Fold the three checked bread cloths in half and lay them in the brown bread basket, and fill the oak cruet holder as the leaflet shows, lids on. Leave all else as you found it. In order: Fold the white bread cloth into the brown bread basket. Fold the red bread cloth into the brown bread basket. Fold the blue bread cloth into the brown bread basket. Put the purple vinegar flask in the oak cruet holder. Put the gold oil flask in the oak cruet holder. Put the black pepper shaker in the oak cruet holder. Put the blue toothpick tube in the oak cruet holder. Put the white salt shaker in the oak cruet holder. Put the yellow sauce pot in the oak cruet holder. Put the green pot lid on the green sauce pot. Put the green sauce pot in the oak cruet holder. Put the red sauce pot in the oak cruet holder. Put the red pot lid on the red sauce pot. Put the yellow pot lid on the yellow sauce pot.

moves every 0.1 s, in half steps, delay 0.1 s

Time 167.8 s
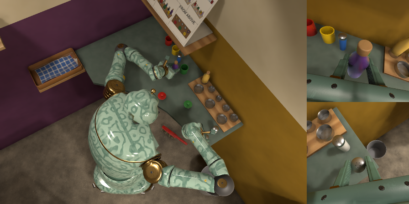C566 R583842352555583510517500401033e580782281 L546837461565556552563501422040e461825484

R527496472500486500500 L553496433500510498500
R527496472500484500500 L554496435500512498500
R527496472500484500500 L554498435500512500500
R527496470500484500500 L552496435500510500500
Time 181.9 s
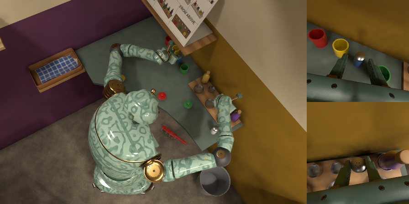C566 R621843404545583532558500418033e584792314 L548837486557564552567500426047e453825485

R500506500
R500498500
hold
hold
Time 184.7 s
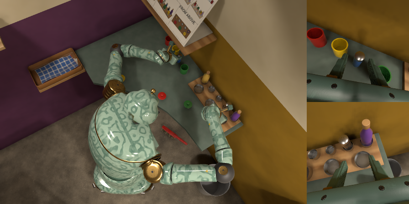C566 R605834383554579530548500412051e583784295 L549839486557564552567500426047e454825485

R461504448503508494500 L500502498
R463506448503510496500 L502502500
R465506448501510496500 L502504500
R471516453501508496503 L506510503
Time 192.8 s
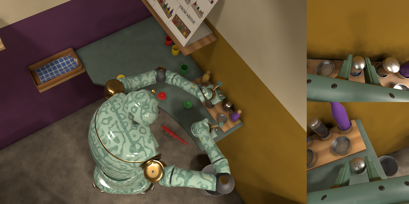C566 R600849367562574526538500408033e583790284 L614845418572564527535500406027e519829445

hold
L500498500
hold
hold
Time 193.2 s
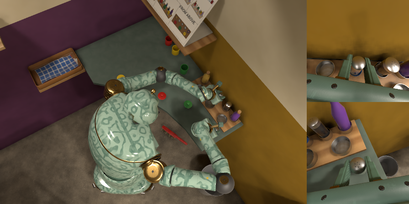C566 R600849367562574526538500408033e583790284 L614845418572564527535500406027e519829445

hold
L498498500500500500513
hold
hold
hold
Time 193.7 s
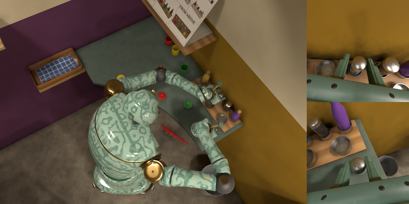C566 R600849367562574526538500408033e583790284 L614844418572564527535500406040e519829445

hold
hold
R498498500 L498498498
R500496500 L494492497
R500494500 L489484494
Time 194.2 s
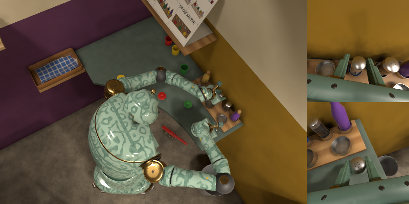C566 R600849367562575525538500408033e583790284 L614844418572564527535500406040e519829445

R498490500 L483476493
R498486500 L477470492
R500484500 L469462493
R500482502 L460460496500500500503
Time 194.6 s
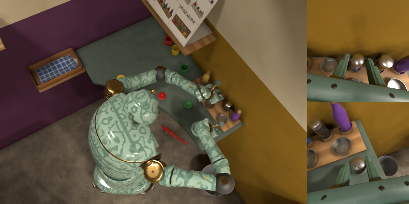C566 R600847367561575526538500408033e583789284 L610839416572564527535500406040e519828446

R498480502 L448464506500498502500
R498480502 L438470521498496502504
R499480504 L432480534498494502500
R499482504 L431488540499494504503
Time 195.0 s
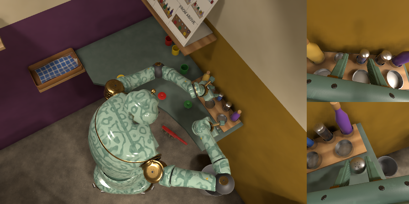C566 R600843368561575526538500408033e582787284 L599832419571564527536500407045e516827452

R497484504500498500500 L433492544499494504500
R498484502 L433494544500494502503
R497484504 L433494544500492502500
R497484504 L432492546499492504503
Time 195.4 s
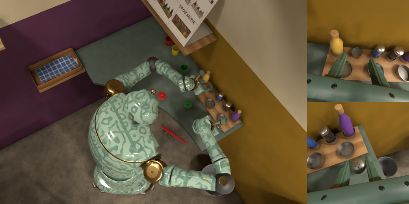C566 R600840368561575526539500408033e582786284 L585830428569565530540500408051e508827462

R497484508500498498500 L434492547497494504500
R496486514 L436494551497494504503
R494490523500498500500 L443498558500492502500
R491494533500498500500 L450502563500490502500
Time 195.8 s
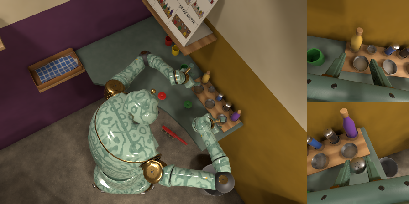C566 R599837371561574527540500408033e582784285 L571829439567567533544500410057e497825471

R487498543500496500500 L455504568499490504500
R487498547 L457502572499492504505
R486498549500496500500 L459504571500492502500e436510525
R486498549 L459504569500492502500e436510521
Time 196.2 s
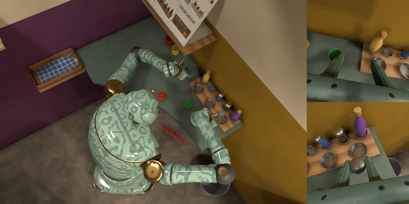C566 R597837380561574528542500409033e583783294 L562830453564568536550500413062e483824479

R487498547500496500500 L459504569500492502500
R487498547 L459504571500490502504
R486498549500496498500 L459504571500490502500
R488498551500496498500 L461504569500492502500
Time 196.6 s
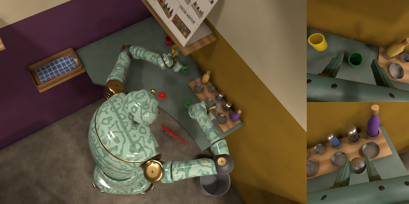C566 R595837389560575529544500410033e583783304 L555831466561569540554500416066e469825483

R489498557500494500500e492498551 L463508571500492500500
R492498564502494500500e490498553 L469512572498492500500
R495498570502494500500e489506559 L477518571498492502500
R499500575500494500500 L483522568500494502500
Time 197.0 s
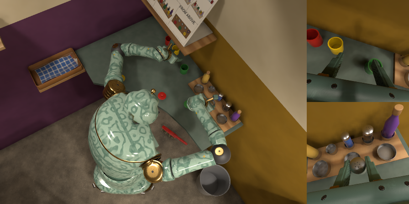C566 R593837403559575531547500412033e581783315 L547833483558570542560499420066e455825485

R500502577500492500500 L488524567500494502500
R502500579502492498500 L488526565500494500500
R510500578502492498500 L493530562500494500500
R517500573 L499536557
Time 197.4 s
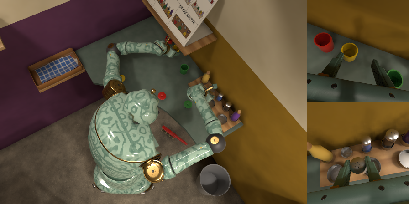C566 R593837420557575534552500414033e578786328 L545839498555571545563500423066e448824485

R527502561500496500500 L509542544500498500500
R531504547 L514542530502498500500
R531504535 L517536519
R528502527 L516532513
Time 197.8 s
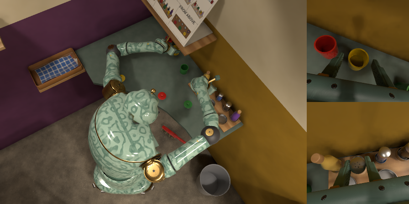C566 R599838432556575535553499416033e574790339 L547848506554571546565500424066e447827484

R524500518502500498500 L511524510500500500500
R514498512 L507516507
R507498505
hold
